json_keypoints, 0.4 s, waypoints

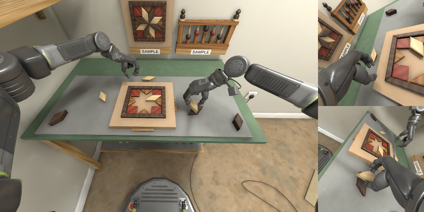R 471 -158 83, -3 -1 -100, 17 98 -1, 31, tips 15 23 124, 24 69 125, 7 68 126, -10 41 58, -21 40 53. L 654 158 104, -1 -1 -100, -65 76 0, 26, tips 15 -26 124, 24 -67 125, 6 -67 125, -10 -40 66, -21 -40 59. Base. Head 1 47. Camera 109 0 516, 62 1 -78, 1 -100 0
{"right": {"points": [474.4, -156.6, 203.2, 466.7, -182.7, 83.6, 475.6, -132.8, 82.9], "thumb": [15.2, 23.1, 124.4], "index": [23.9, 69.2, 125.3], "middle": [6.8, 68.4, 125.7], "ring": [-9.7, 40.9, 57.9], "little": [-21.3, 39.7, 52.9]}, "left": {"points": [655.6, 159.2, 224.1, 639.6, 175.9, 104.2, 669.2, 140.9, 104.1], "thumb": [15.2, -26.4, 124.2], "index": [24.0, -67.1, 125.0], "middle": [6.0, -67.3, 125.2], "ring": [-10.2, -40.4, 66.1], "little": [-21.2, -39.8, 58.9]}, "base": [0.0, 0.0, 0.000], "head": [0.013, 0.824]}

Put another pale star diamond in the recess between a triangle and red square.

{"right": {"points": [480.5, -32.9, 204.2, 473.1, -53.4, 84.8, 476.0, -17.3, 83.9], "thumb": [15.3, 32.2, 122.6], "index": [23.4, 65.3, 124.5], "middle": [6.5, 63.8, 124.2], "ring": [-9.7, 42.2, 56.3], "little": [-21.4, 41.0, 51.4]}, "left": {"points": [668.5, 157.5, 224.1, 652.7, 174.0, 104.1, 685.1, 141.2, 104.2], "thumb": [15.4, -26.5, 124.2], "index": [23.9, -67.2, 125.0], "middle": [6.0, -66.5, 125.2], "little": [-21.4, -38.9, 59.7]}, "base": [-0.1, 0.0, 0.000]}
